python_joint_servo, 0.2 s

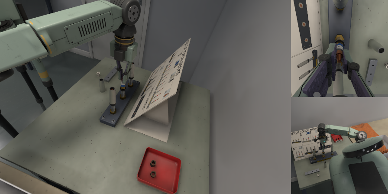R joints 32 113 -75 105 -64 97 -24, 629 197 153, 0 0 -100, -98 -21 0, 10. Torso joints 618. Base. Camera 899 -192 526, -26 65 -71, 86 49 14
arm.servo_j([0.555, 1.973, -1.310, 1.825, -1.112, 1.699, -0.426])
arm.gripper.move(0.010)
torso.move(0.618)
base.move(0.000, 0.000, 0.000)

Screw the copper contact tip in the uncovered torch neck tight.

arm.servo_j([0.560, 1.985, -1.318, 1.828, -1.104, 1.687, 0.067])
arm.gripper.move(0.000)
